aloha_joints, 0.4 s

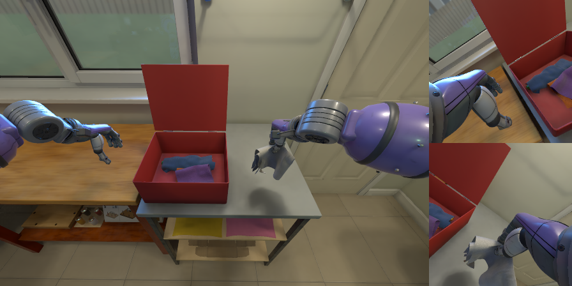R joints 83 59 -84 121 42 -70 68, 471 -193 1078, 10 0 -99, 99 1 10, 0, tips 14 38 125, 20 53 126, 3 53 126, -13 46 120. L joints 76 76 -76 105 65 -51 38, 472 340 1055, 0 -8 -100, -100 1 0, 60, tips 15 -10 124, 21 -85 126, 4 -84 125, -13 -85 121. Torso joints 540. Base. Head 0 42. Camera 86 0 1442, 74 0 -67, 0 -100 0
[1.321, 1.319, -1.335, 1.839, 1.139, -0.884, 0.660, 0.62, 0.015, -0.010, 0.124, 0.021, -0.085, 0.126, 0.004, -0.084, 0.125, -0.013, -0.085, 0.121, 1.456, 1.038, -1.459, 2.110, 0.732, -1.218, 1.191, 0.00, 0.014, 0.038, 0.125, 0.020, 0.053, 0.126, 0.003, 0.053, 0.126, -0.013, 0.046, 0.120, 0.540, 0.000, 0.000, 0.000, -0.001, 0.731]

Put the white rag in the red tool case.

[1.317, 1.316, -1.338, 1.834, 1.139, -0.881, 0.659, 0.62, 0.015, -0.009, 0.124, 0.021, -0.084, 0.126, 0.004, -0.084, 0.125, -0.013, -0.085, 0.121, 1.561, 0.866, -1.438, 2.004, 0.903, -1.360, 1.174, 0.00, 0.017, 0.062, 0.116, 0.019, 0.037, 0.120, 0.004, 0.045, 0.122, -0.012, 0.045, 0.120, 0.541, 0.000, 0.000, 0.000, -0.001, 0.731]
